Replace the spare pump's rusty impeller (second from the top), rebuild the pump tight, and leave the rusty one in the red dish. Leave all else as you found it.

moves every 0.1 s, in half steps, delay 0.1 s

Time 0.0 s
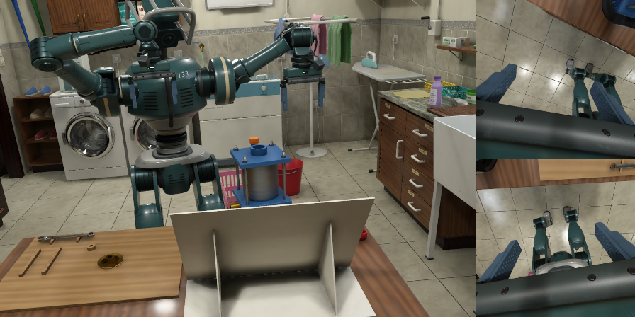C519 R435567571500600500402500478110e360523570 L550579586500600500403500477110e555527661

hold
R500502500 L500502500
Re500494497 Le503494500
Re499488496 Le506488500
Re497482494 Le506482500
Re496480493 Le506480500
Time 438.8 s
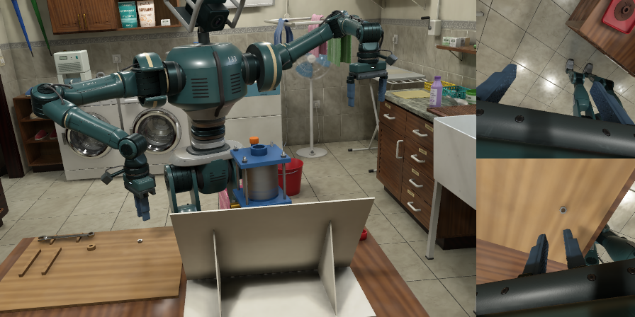C519 R422643531500600500435500576024e360555556 L601579589500600500409499460110e595519664

R484550504500474500500e506504492
R497530500500488500500e513502485
R501512499
hold
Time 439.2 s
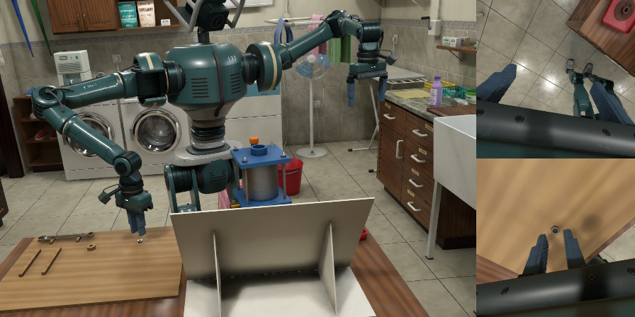C519 R417654532500600500419500559024e361556556 L601579589500600500409500460110e595519664

hold
R501514501500498500497
R501528501500494500497
R501530501
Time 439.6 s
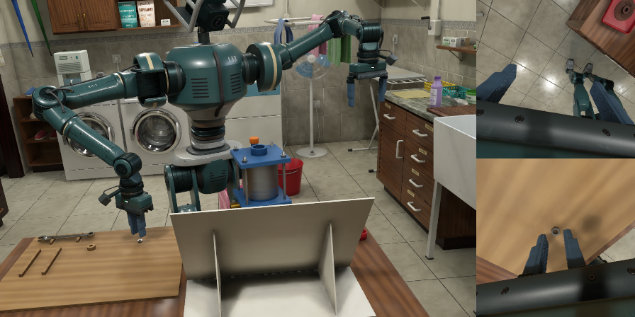C519 R417656532500600500419500558024e361557555 L601579589500600500409499460110e595519664

R501522501
R500512500
hold
R500500500
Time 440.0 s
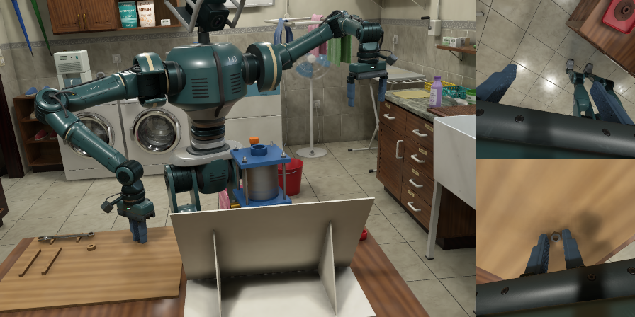C519 R418661532500600500418500557021e363558553 L601579589500600500409500460110e595519664

hold
R500500500499500499479
R500500500
hold
hold
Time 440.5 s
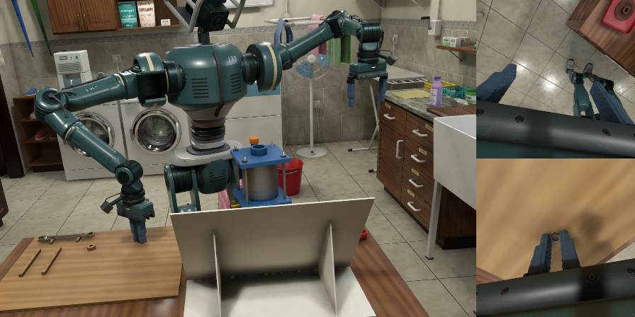C519 R418661532500600500417501556013e363558553 L601579589500600500409499460110e595519664

hold
hold
R501476499500496500500
R506450500501490501500
R520428503501486501500
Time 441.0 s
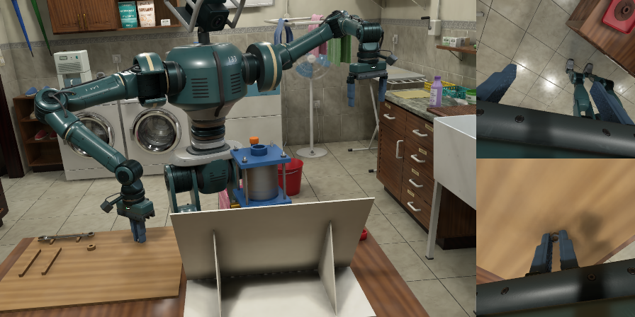C519 R418659532501600500417501556012e362558554 L601579589500600500409500460110e595519664

R537416506500484500500
R549414505500482500500
R555412505500480500500
R556412507501480501500e523476472
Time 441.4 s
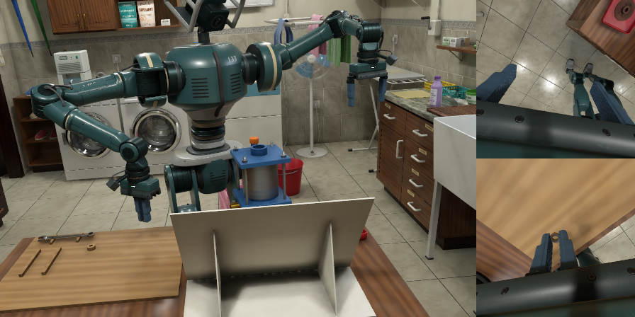C519 R425642533501600500411501545012e361554555 L601579589500600500409499460110e595519664

R558412508501480501500e529470467 Le500494497
R556414507500482500500
R556416507500482500500
R558412508500482500500
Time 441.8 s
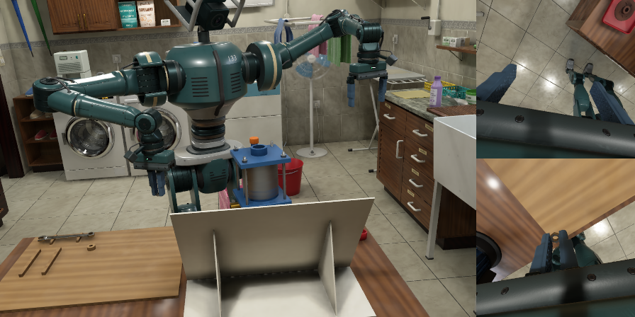C519 R437622534500600500405500532012e366549549 L601579589500600500409500460110e595518664

R556414507500482500500
R555414505500482500500e549456470
R559414507501480501500e551448470
R562420507501480501500
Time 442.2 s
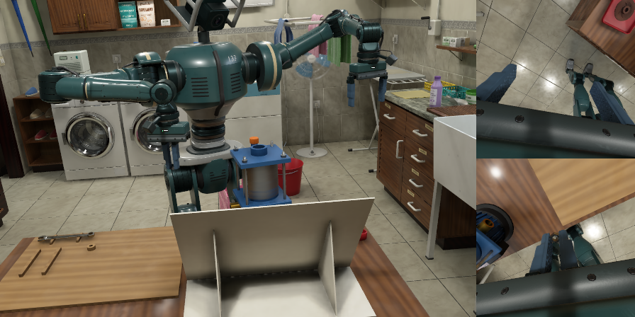C519 R450603535500600500402500519012e376541542 L601579589500600500409500460110e595518664

R571424507500480500500
R580440509501480499500
R590456510501480499500
R600474512500480500500
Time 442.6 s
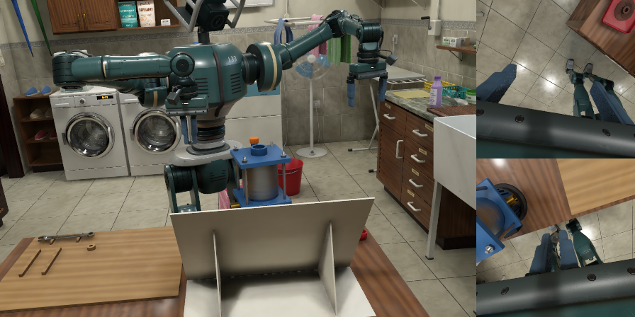C519 R465587537500600500400500504012e391532536 L601579589500600500409500460110e595518664

R603490512500480500500e602478479
R604500513501480499500
R603504512500482497500
R604506510499482499500
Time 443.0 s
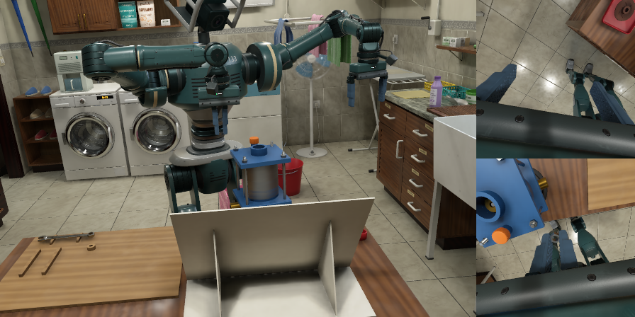C519 R487583539499600501401499489012e413527531 L601579589500600500409500460110e595518664

R606506509499482499500
R599508510500482497500
R589508509500484497500
R566510505499488499500e565504515
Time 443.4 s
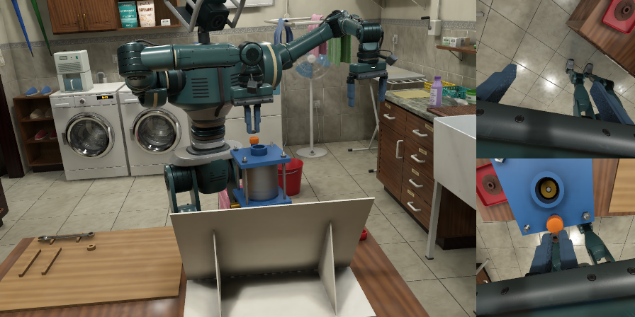C519 R510585542500600500403500475012e436528532 L601579589500600500409500460110e595518664

R541510502499492499500e539500512
R520506500
R504502499500498500500
hold
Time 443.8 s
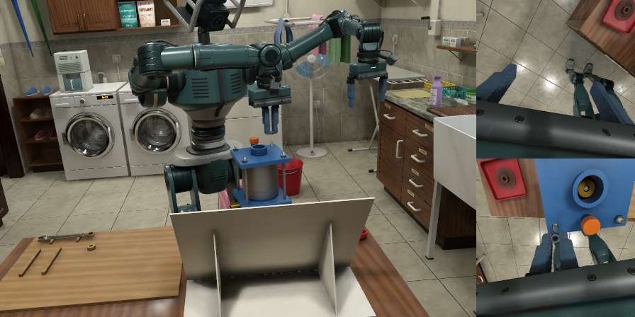C519 R520586543500600500405500469012e446529534 L601579589500600500409500460110e595519664

hold
R499514499
R500526497
R501526499
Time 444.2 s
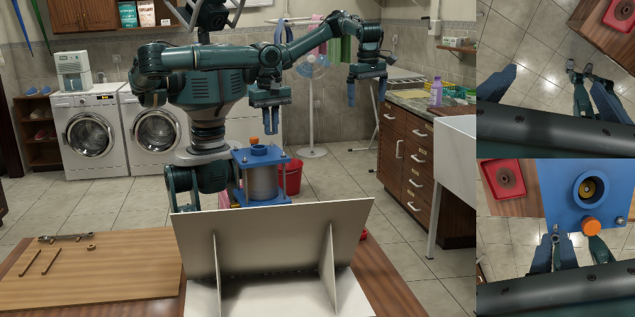C519 R520588542500600500405500468012e446530534 L601579589500600500409499460110e595518664

R500518500
R500514500
R500514500
R500514500
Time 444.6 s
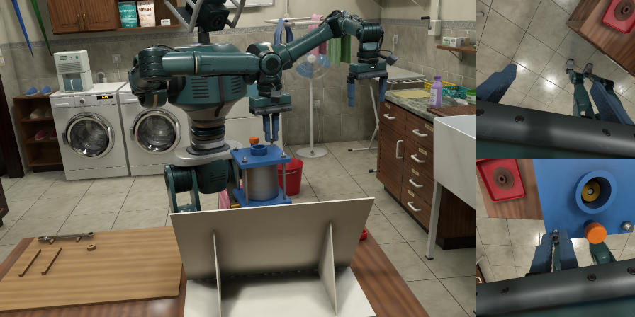C519 R520592542500600500405500468012e446532533 L601579589500600500409499460110e595519664

R500514500
R500510500
hold
hold
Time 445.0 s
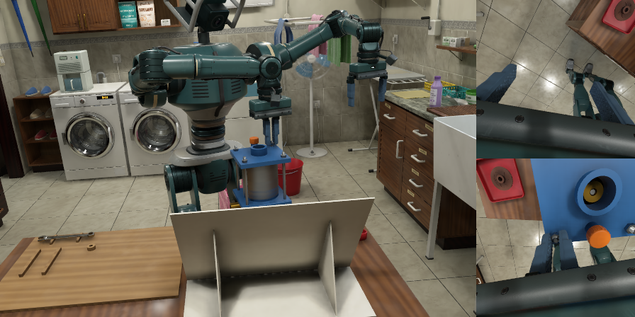C519 R520594542500600500405500468012e446533533 L601579589500600500409500460110e595518664

R501504499500524500500
R501504499500552500500
R501504499500576500500
R501504499500594500500
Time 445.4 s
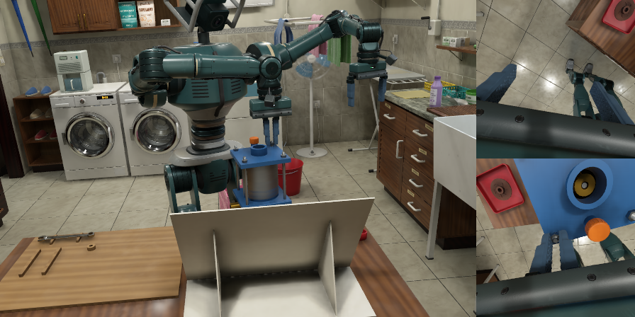C519 R520594542500600500400500493012e446533533 L601579589500600500409500460110e595519664

R500504500500600500500
R500504500500604500500e500480506
R500504500500604500500
R500504500500602500500
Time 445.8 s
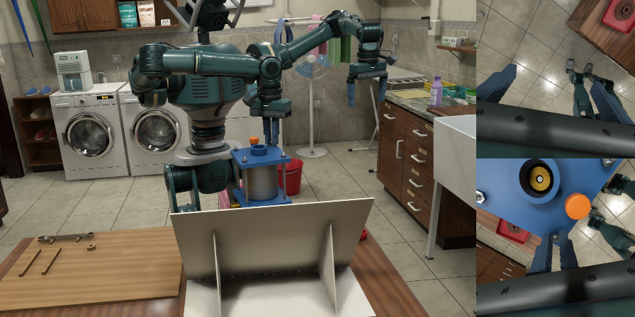C519 R520594542500600500422500563012e446530534 L601579589500600500409500460110e595518664

R500504500501604501500
R499504501501604501500
R499504501501604501500e504478510
R499504501501602501500
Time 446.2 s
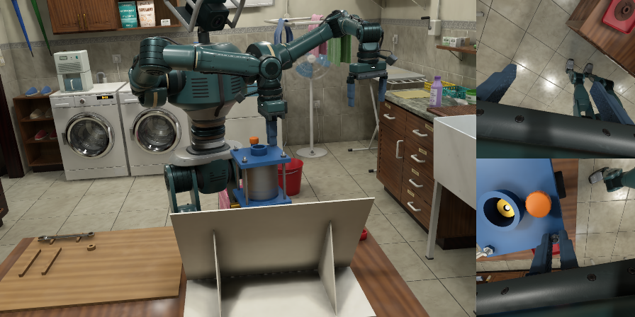C519 R520594542501600500488500599012e447526535 L601579589500600500409499460110e595518664

R497504503501604501500
R497504503501604501500
R499504504501604501500
R499504504501602501500
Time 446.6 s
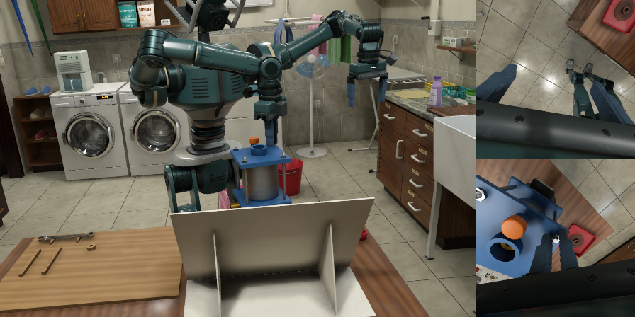C519 R520594542501600499560500580012e447521538 L601579589500600500409499460110e595518664

R499504504501604501500
R499504504503602503500e511474517
R500506506503602503500
R500506506501602501500
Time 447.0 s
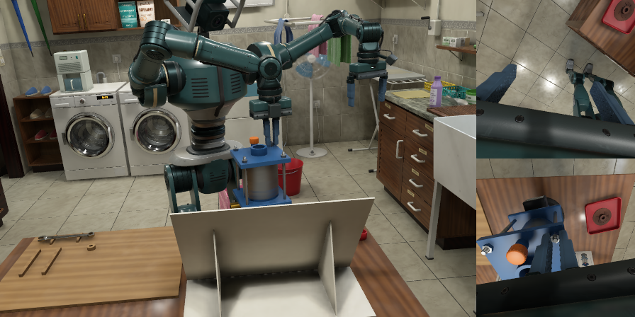C519 R520594541500600500599500516012e448517541 L601579589500600500409500460110e595518664

R500506506501604501500
R500506506501604501500
R501506507501602501500
R501506507501596501500
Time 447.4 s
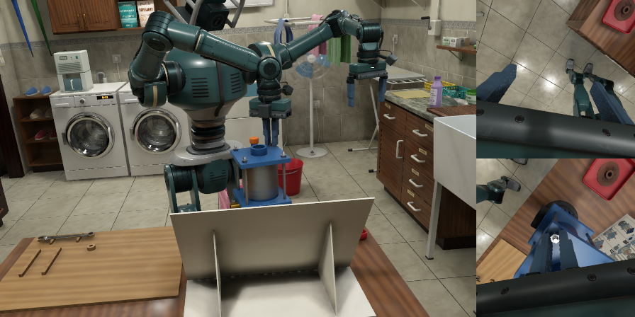C519 R520594541500600499581499442012e450511544 L601579589500600500409500460110e595518664

R501506507501560501500
hold
R501506507503504500500
hold
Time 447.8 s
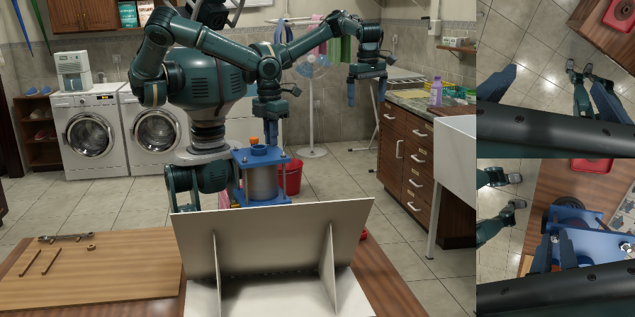C519 R520594541500600499556499417012e452508547 L601579589500600500409500460110e595518664

hold
R500500500500500500500
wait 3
R501502504501476501510
R503504506501448501507
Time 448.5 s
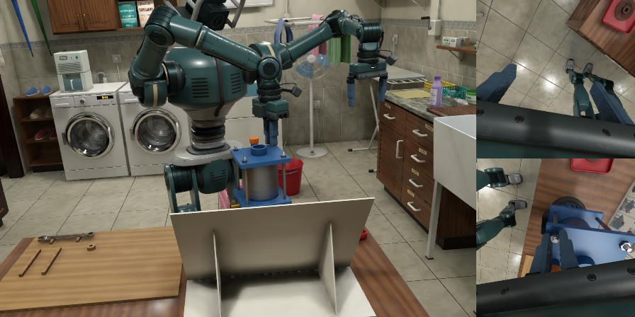C519 R520594541500600499555499417012e452508547 L601579589500600500409499460110e595518664

R501504504501418499500
R500502500501398499500
R499500499500390500500
R500500500500390500500
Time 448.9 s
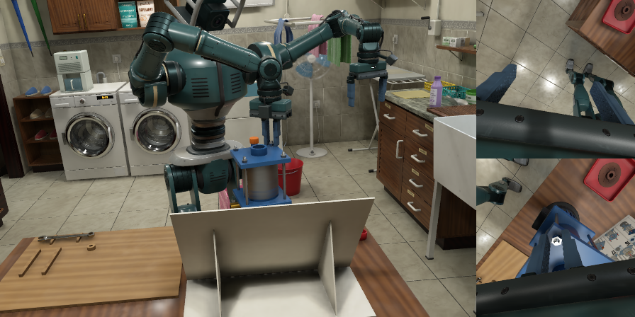C519 R520595542500600500591500459019e450513543 L601579589500600500409499460110e595518664

R500500500499390499500
R500500497500390497500
R500500500501390499500
R500500500500390500500e496518490
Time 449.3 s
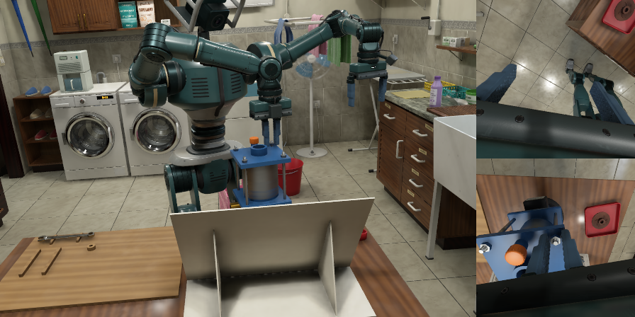C519 R520595542500600500592500540019e448519539 L601579589500600500409499460110e595518664

R500500500499388499500
R500498500499390499500
R499500499500388500500
R501500499500388500500
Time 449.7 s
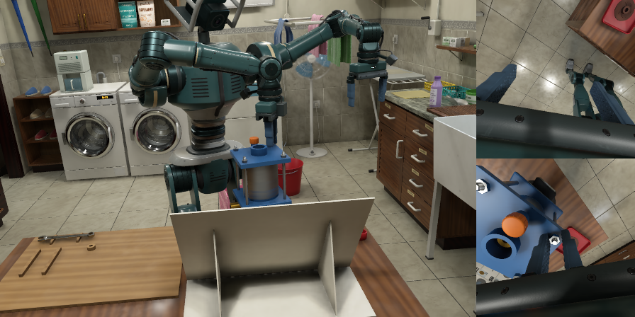C519 R520595542500600500532500595019e447523537 L601579589500600500409499460110e595518664

R501500499500388500500
R500500500500388500500e497514494
R500500500500388500500
R500500500500390500500
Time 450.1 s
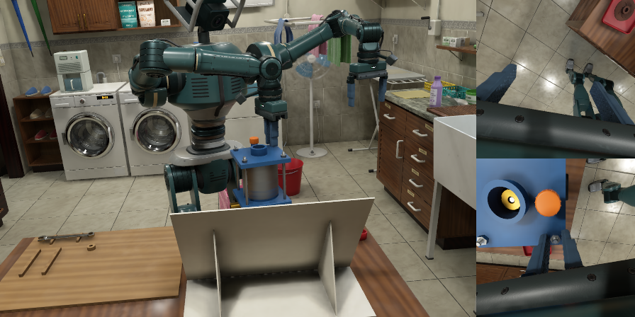C519 R520595542500600500451500587019e446528535 L601579589500600500409499460110e595518664

R500500500500388500500
R500500500501388499500
R500500500501388499500
R500500500499390499500e500510497
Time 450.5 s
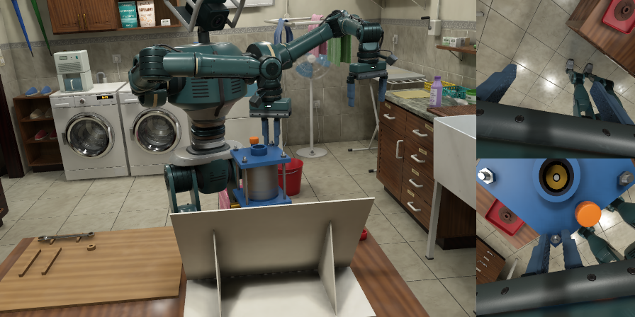C519 R520595542500600500402500522019e446532533 L601579589500600500409499460110e595518664

R500500500499388499500
R500500500500388500500
R499500499500390500500
R500500500500398500500
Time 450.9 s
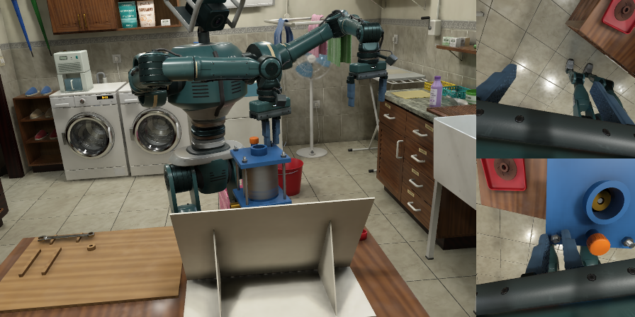C519 R520595542500600500419500442019e446535532 L601579589500600500409499460110e595518664

R500500500500434500500
R500500500500476500500
R500500500
hold
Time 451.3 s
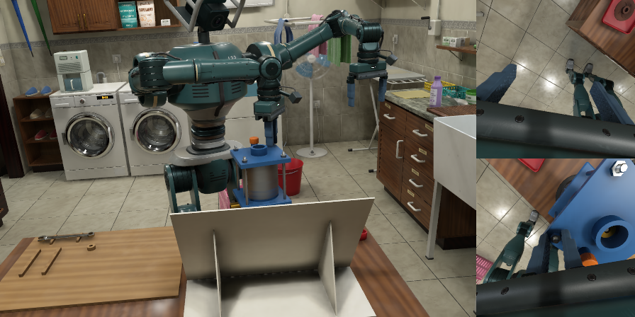C519 R520595542500600500456501410019e446537532 L601579589500600500409499460110e595518664

R500500500500506500481
R500500500500526500500e499490501
R500500500500550500500
R500500500499576501500
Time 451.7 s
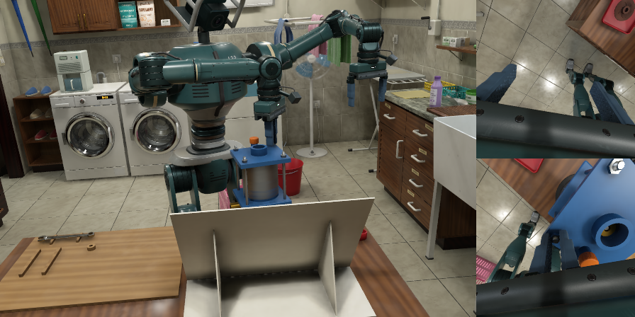C519 R520595542500600501449501414013e446536532 L601579589500600500409500460110e595518664

R500500500500600500500
R500500500500610500500
R500500500501610501500
R500500500501612501500e503482506
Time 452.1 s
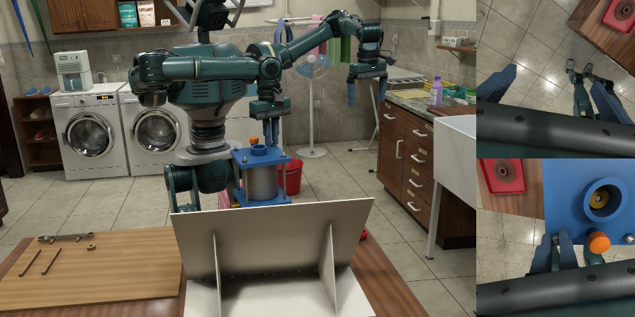C519 R520595542500600500406500466012e446534533 L601579589500600500409499460110e595518664

R500500500500610500500
R500502500500612500500
R500502500501612501500
R500502500501610501500
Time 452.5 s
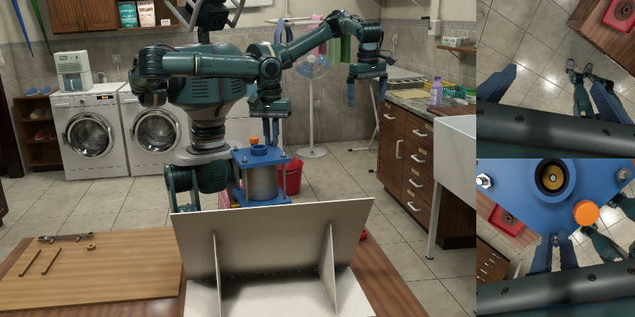C519 R520595542501600500412501547012e446531534 L601579589500600500409499460110e595518664

R500502500501610501500e505478509
R499502501500610503500
R500502503500610503500
R500502503501610501500
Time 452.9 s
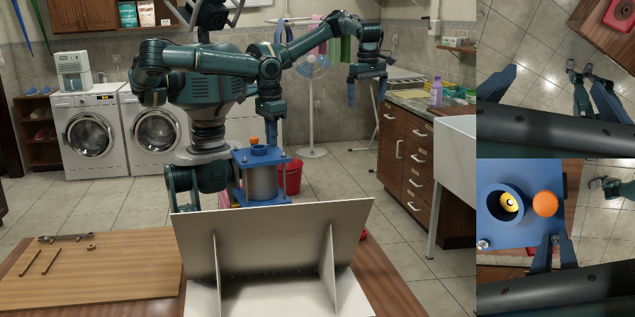C519 R520595542500600500475500597012e446526535 L601579589500600500409500460110e595518664

R500502503500612500500
R500502503500610500500
R500502503501612501500e508474514
R500502503501610501500
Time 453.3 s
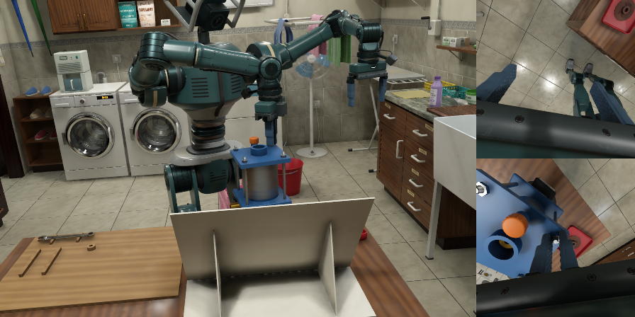C519 R520595542500600500555500583012e447522537 L601579589500600500409500460110e595518664

R500502503501610501500
R500504503501612501500
R500504503501612501500
R500504506500610503500
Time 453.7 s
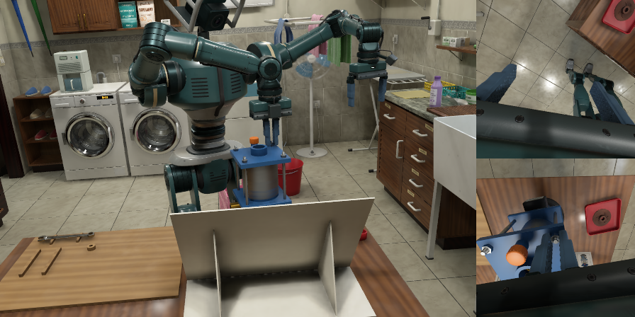C519 R520595542501600500599499515012e448517540 L601579589500600500409500460110e595518664

R500504506500610503500
R500504506501612501500
R500504506501602501500
R500504506501564501500
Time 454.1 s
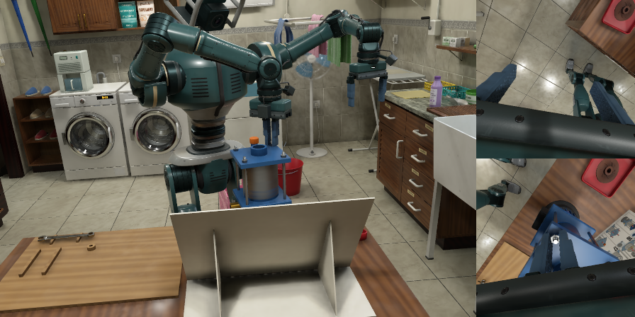C519 R520594542500600499577499436012e450511544 L601579589500600500409500460110e595518664

hold
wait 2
R500500500500500500500
hold
hold
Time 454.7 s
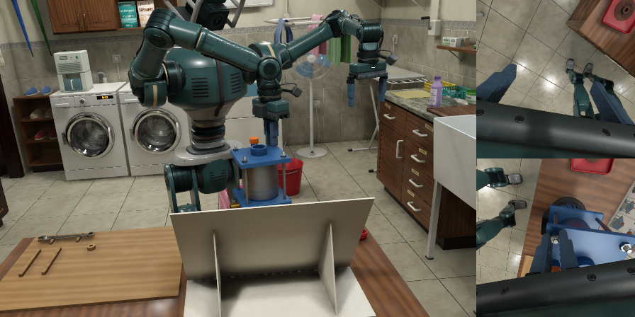C519 R520594542500600499555499417012e451509546 L601579589500600500409500460110e595518664

hold
R500502503501474501510
R501504504501446501507
R500502503501420499500
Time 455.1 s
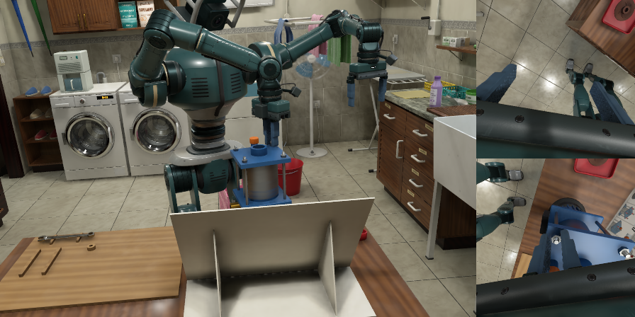C519 R520595542500600500566500425019e451510546 L601579589500600500409499460110e595518664

R500500500501400499500
R499500499500390500500
R500500497499388499500
R501500499499388499500
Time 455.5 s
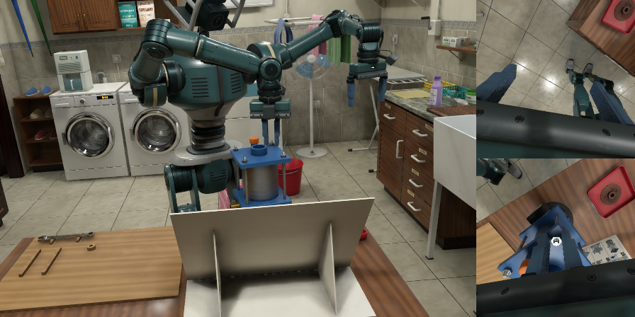C519 R520595542500600500600500490019e449516541 L601579589500600500409499460110e595518664

R500500500500390500500
R500498500500392500500
R500500500501388499500e493518490
R500500500501388499500
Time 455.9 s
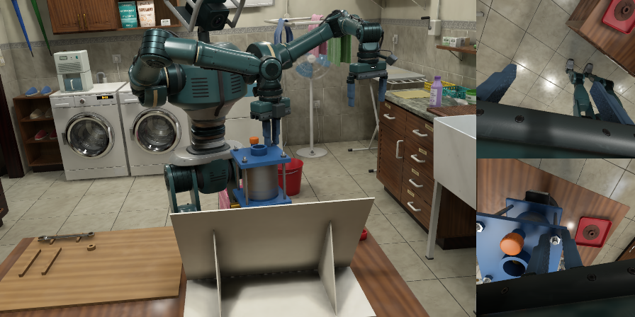C519 R520595542500600500574500567019e448521538 L601579589500600500409499460110e595518664

R500500500499390499500
R501500499499390499500
R499500499500388500500
R499500499500388500500
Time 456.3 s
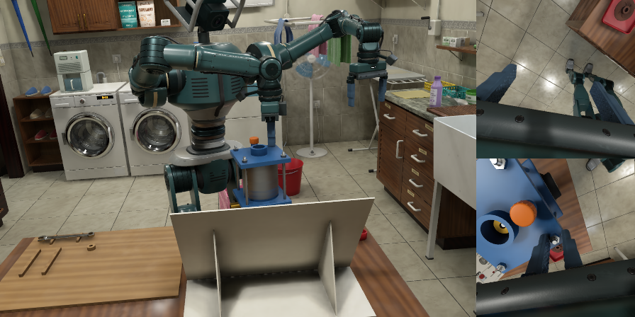C519 R520595542500600500500500600019e447526536 L601579589500600500409499460110e595518664

R500500500500390500500e497514494
R501500501500388500500
R500500500500388500500
R500500500501390499500
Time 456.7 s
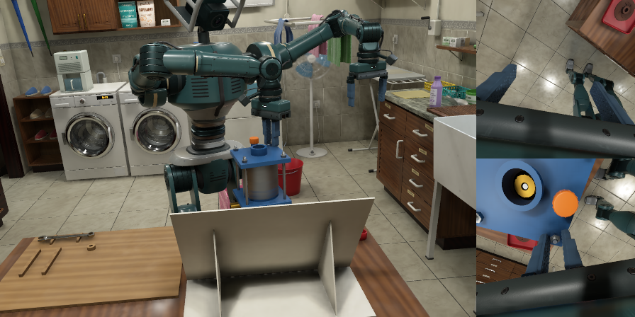C519 R520595542500600500426500567019e446530534 L601579589500600500409500460110e595518664

R500500500501388499500
R501500499499388499500e500510497
R500500500499390499500
R500500500500388500500
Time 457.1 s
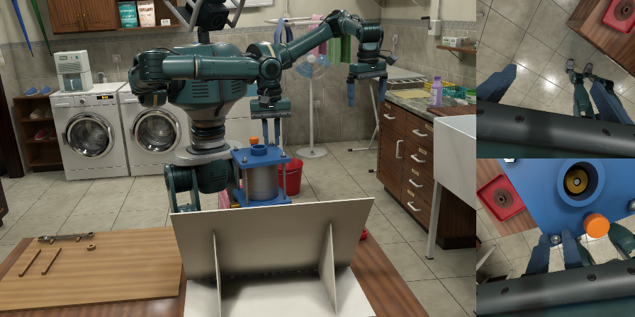C519 R520595542501600500400501490019e446533533 L601579589500600500409500460110e595518664

R499500499500388500500
R500500500500388500500
R500500500500396500500
R500500500500434500500
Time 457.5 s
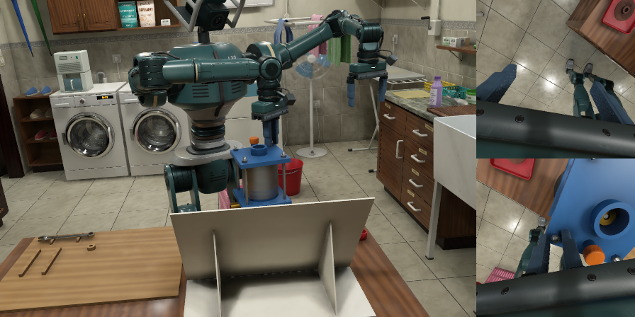C519 R520595542500600500440500420019e446537532 L601579589500600500409499460110e595518664

hold
R500500500
hold
R500500500500504500481
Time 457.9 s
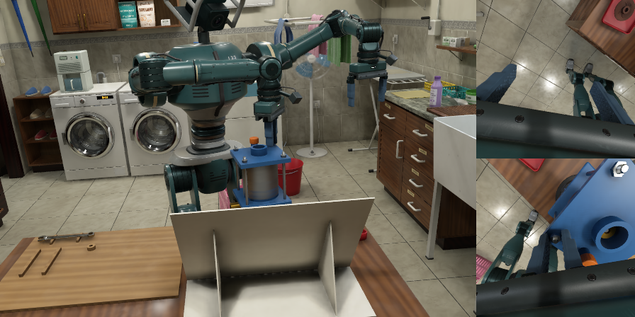C519 R520595542500600500457500410019e446538532 L601579589500600500409499460110e595518664

R500500500500524500500e499490501
R500500500500550500500
R500500500500578500500
R500500500500600500500
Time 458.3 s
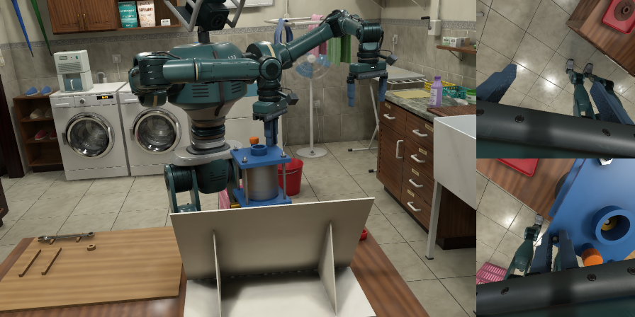C519 R520595542500600500434500425012e446536532 L601579589500600500409500460110e595518664

R500500500499608501500
R500500500500612503500
R500500500501612501500e503482506
R500500500500612500500
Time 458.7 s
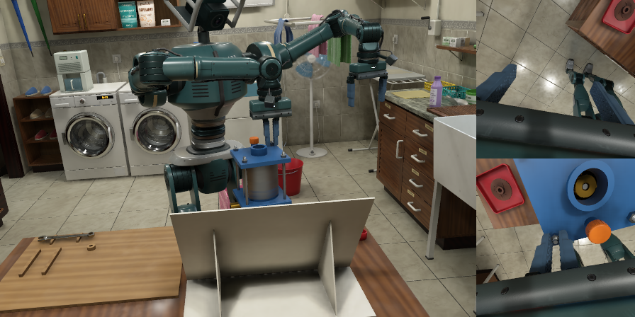C519 R520595542500600500400500496012e446534533 L601579589500600500409500460110e595518664

R500500500500612500500
R500500500500612500500
R500500500500612500500
R500502500501610501500
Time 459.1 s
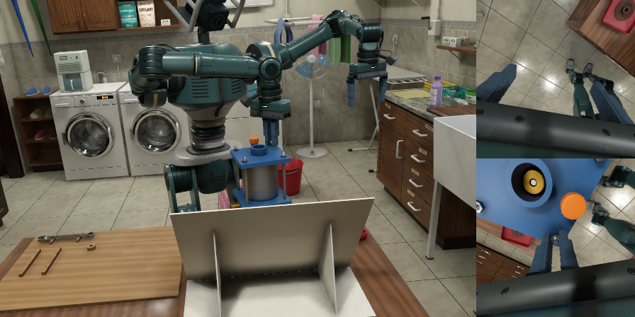C519 R520595542501600500430501571012e446531534 L601579589500600500409499460110e595518664

R500502500501610501500e505478509
R500502503501610501500
R500502503500610503500
R500502503501610501500
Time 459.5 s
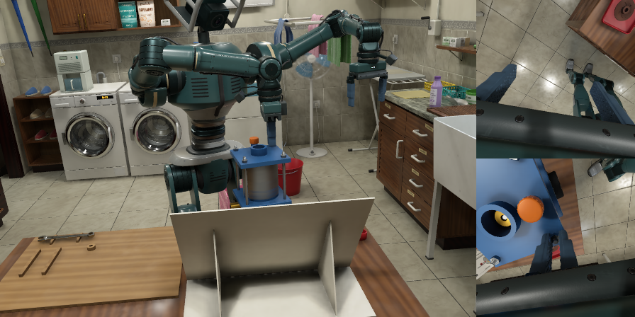C519 R520595542500600500506500600012e446526535 L601579589500600500409500460110e595518664

R500502503501610501500
R500502503501610501500
R500502503501610501500e507476513
R500502503501610501500
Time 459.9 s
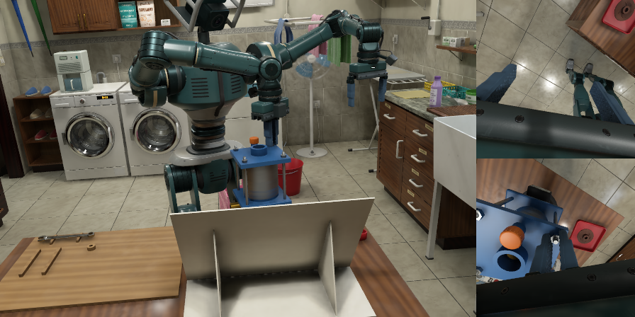C519 R520595542500600500578500562012e447522537 L601579589500600500409500460110e595518664

R500502503501610501500
R500502503501612501500
R500504503501612501500
R501504504501610501500
